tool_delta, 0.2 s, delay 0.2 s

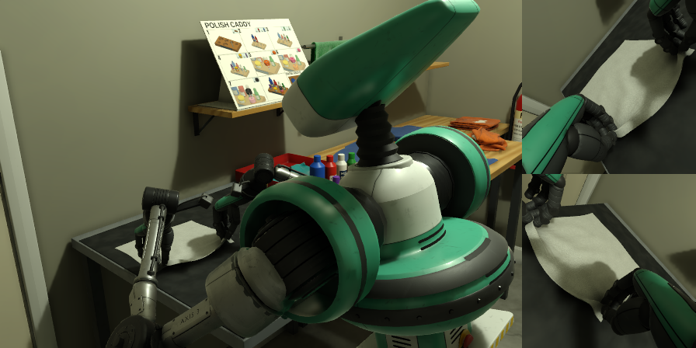R -104 535 1152, -1 100 0, -88 -1 48, 0, tips 17 47 121, 21 61 126, 4 59 125, -13 54 122, -27 56 109. L -248 531 1011, -1 100 2, 42 2 -91, 0, tips 17 -47 121, 22 -59 124, 4 -56 123, -12 -54 122, -28 -56 109. Base. Camera 1365, -1 30 95, 100 3 0

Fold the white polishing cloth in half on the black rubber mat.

R505482496500500500500t502518491i499484494m501494497r500499500l500500500 L505518496500500500500t501484492i499514495m500502500r500500500 B500500500
